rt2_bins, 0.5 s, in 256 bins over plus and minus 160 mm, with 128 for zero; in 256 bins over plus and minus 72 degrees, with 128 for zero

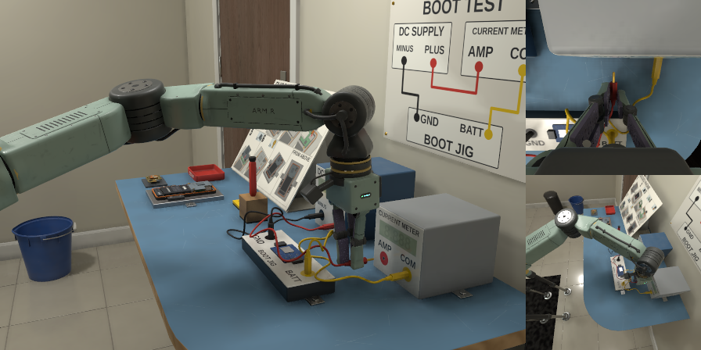R 836 -75 45, 8 0 -100, -1 -100 0, 11. Base. Camera 416 -742 408, 35 90 -27, 93 -37 -1

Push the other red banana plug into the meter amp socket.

0 142 127 127 128 128 128 255 128 128 128
